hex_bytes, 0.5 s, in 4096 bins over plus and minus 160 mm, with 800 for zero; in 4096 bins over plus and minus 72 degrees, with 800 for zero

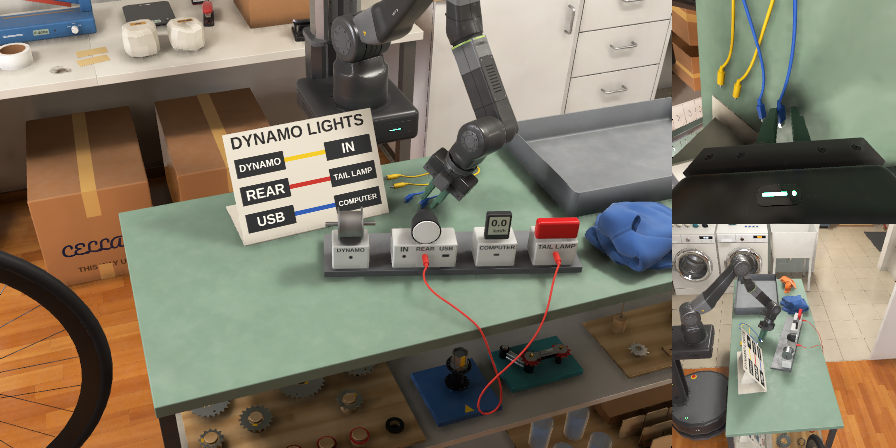R 209 1019 1508, -38 88 29, 70 48 -53, 18. Base. Camera 1041, -1 59 81, 100 1 0

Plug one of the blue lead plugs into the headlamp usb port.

7FE7BA825800800800D6B800800800
